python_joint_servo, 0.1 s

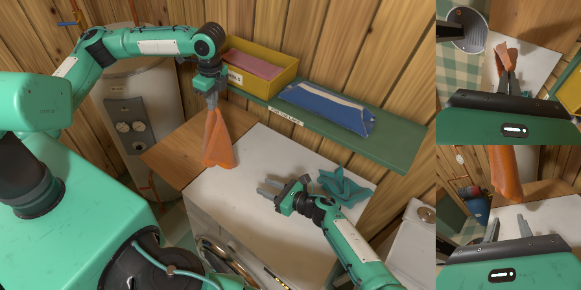R joints 75 73 -103 108 -14 42 -107, 502 -239 173, 11 94 -31, 99 -12 -1, 40. L joints 104 16 -82 93 104 -100 -13, 540 -13 398, 1 0 -100, 100 -3 1, 4. Torso joints 728. Base. Camera 52 -377 899, 54 39 -75, 56 -83 -3
right.servo_j([1.301, 1.272, -1.793, 1.882, -0.241, 0.732, -1.859])
right.gripper.move(0.040)
left.servo_j([1.816, 0.284, -1.435, 1.629, 1.813, -1.751, -0.220])
left.gripper.move(0.004)
torso.move(0.728)
base.move(0.000, 0.000, 0.000)

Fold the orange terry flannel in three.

right.servo_j([1.290, 1.270, -1.786, 1.884, -0.226, 0.722, -1.872])
left.servo_j([1.819, 0.286, -1.442, 1.631, 1.816, -1.747, -0.108])
